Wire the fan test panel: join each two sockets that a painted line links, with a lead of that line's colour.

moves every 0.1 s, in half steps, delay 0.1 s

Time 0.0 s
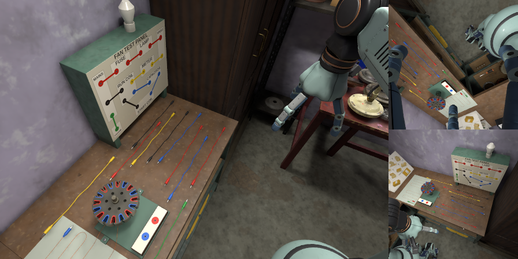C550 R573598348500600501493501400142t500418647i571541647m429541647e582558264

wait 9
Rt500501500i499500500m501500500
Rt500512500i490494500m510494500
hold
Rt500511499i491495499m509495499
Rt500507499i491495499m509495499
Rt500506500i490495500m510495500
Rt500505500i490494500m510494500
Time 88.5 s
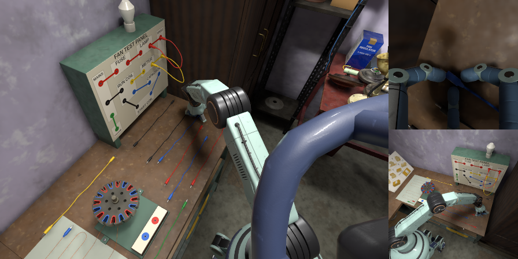C550 R517713455518593531453536419026t500479632i518510632m482510632e530611365

R502504500500500500500
Rt500505500i496498501m504498501
Rt500498500i496498500m504498500
Ri495498500m504498500
R500502500i496498500m504498500
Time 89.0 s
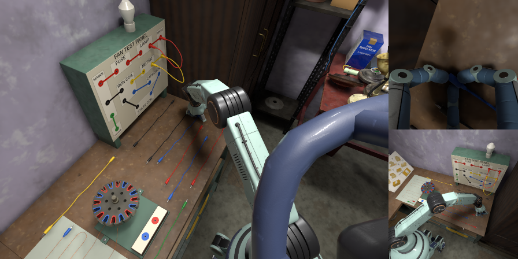C550 R518713455518593531453536419015t500481632i513507632m487507632e530611365

Rt500499500i496498500m504498500
Rt500502499i499500499m501500499
Rt500504498i496499497m503499497
hold
Rt500504499i495498497m504498497
Rm504498498
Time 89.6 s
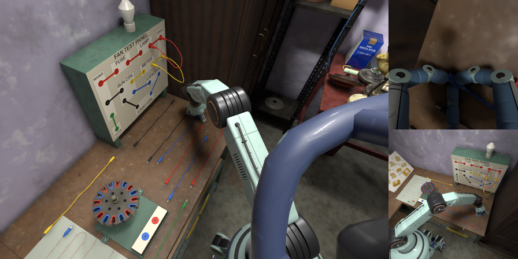C550 R518714455518593531453536419012t500483631i511505632m489506632e530611365

Rt500502500
hold
Rm505499498
hold
hold
R500484500502500502500
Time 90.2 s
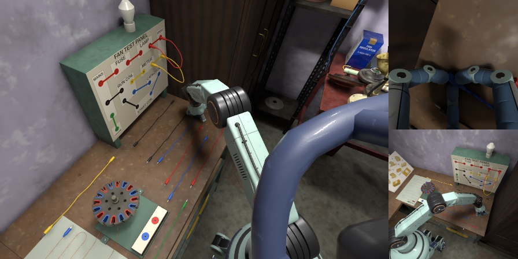C550 R518713455518593531453536419011t500484631i511505632m489506632e530611365

R500468500504498501500
R496454501508490501500
R494452499514480498500
R485452505522466496500
R475458508528454495500
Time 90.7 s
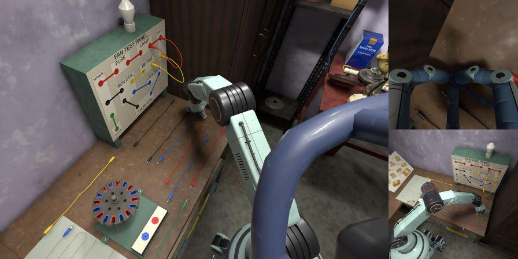C550 R516703455514590541462543418011t500484632i511505632m489506632e531600359

R463468512530448499500
R458480513529450505500
R456490517529456516500
R456496517528462524500
R456502517526464524500
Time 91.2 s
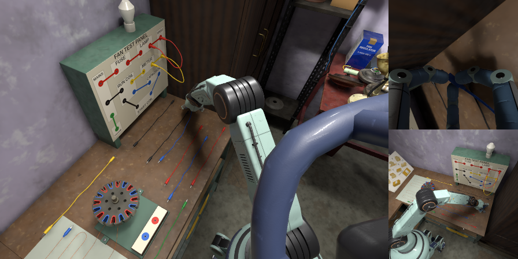C550 R505696460486575565495565424011t500484632i511505632m489506632e533594356

R457504519530462521500
R457504521533454517500i495499497m505499497
R459506521534448513500
R459508521534448513500
R459510521534448513500
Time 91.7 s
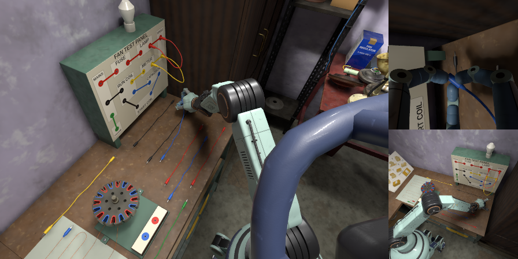C550 R491696465447550568511584447011t500484632i511505632m489506632e537604364

R459512523534450513500
R461514525534452513500
R463516522533460513500
R463516522528470512500
R463518520521482507500i495500497
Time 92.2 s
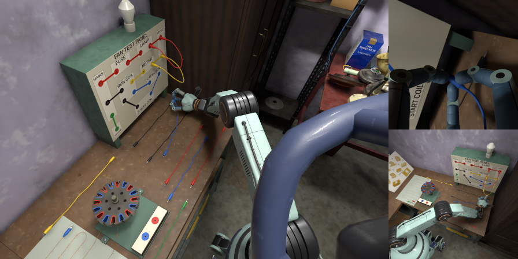C550 R479699469417524550517597481011t500484632i511505632m489506632e540628375

R464520518513490504500
R470518517509494505500
R478514514509496505500
R489508508i495499498
hold
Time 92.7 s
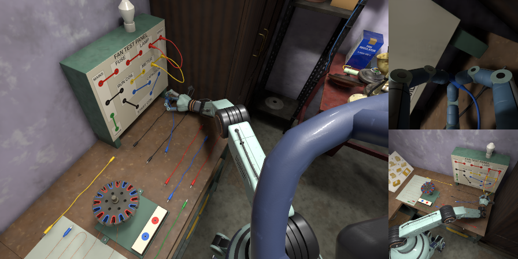C550 R471703473412516545515599494011t500484632i511506632m489506632e539641377

R500500500
hold
R498500500t500502498i494499496m506499496
R489500506t500505497i490496493m510496493
R478500512t500507496i487495491m513495491
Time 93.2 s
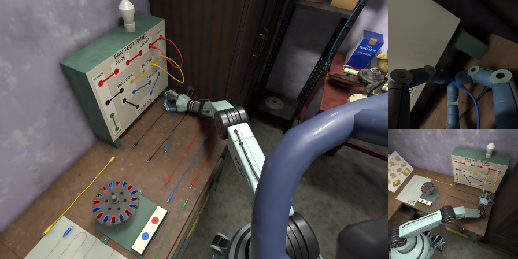C550 R470703474412516545514599494011t500484631i511506632m489506632e539642377

R474500514500502500500
R476498512t500507496
R487492506503500506500
R498486500506500509500
R504480499506500511500
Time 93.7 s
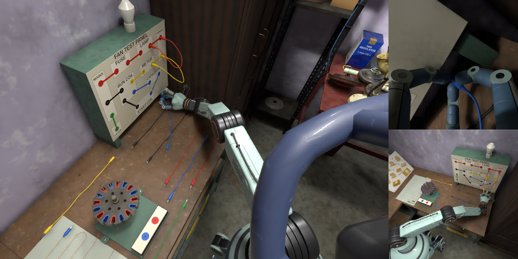C550 R465701476412512546511599495010t500485631i511506632m489506632e537646377

R504480499506500513500
R504480499506500513500m513495491
R504480497506500511500i488495491m512495491
R504486497505500507500m512495492
R502496500503500504500t500503499i486494491m514494491
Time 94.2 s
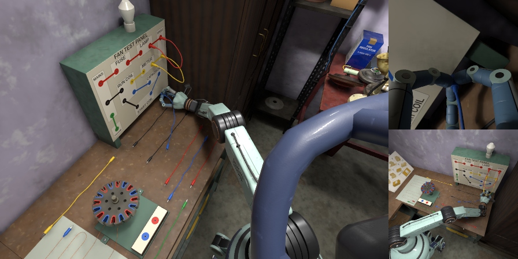C550 R466697476411501546501600500006t500490628i511504632m489504632e537647377

hold
R500498500
R500500500t500504498
hold
hold
